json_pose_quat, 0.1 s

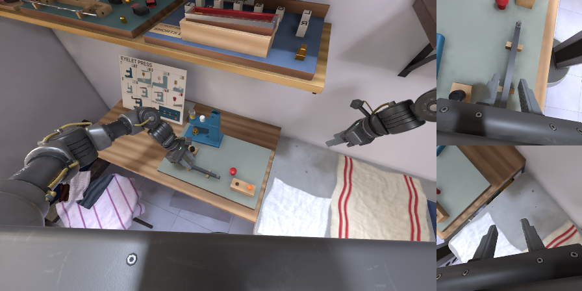R 515 -426 1055, 28 24 -93, 65 -76 0, 44. L 484 142 885, -17 -47 -87, -94 35 0, 34. Base. Head 2 57. Camera 120 2 1600, 54 2 -84, 3 -100 0
{"right": {"position": [0.515, -0.426, 1.055], "rotation": [0.067, -0.922, -0.338, -0.178], "gripper": 0.044}, "left": {"position": [0.484, 0.142, 0.885], "rotation": [0.212, 0.551, -0.794, 0.147], "gripper": 0.034}, "base": [0.000, 0.000, 0.000], "head": [0.035, 0.995]}

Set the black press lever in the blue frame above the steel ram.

{"left": {"position": [0.484, 0.139, 0.879], "rotation": [0.211, 0.552, -0.793, 0.147]}, "head": [0.037, 0.994]}
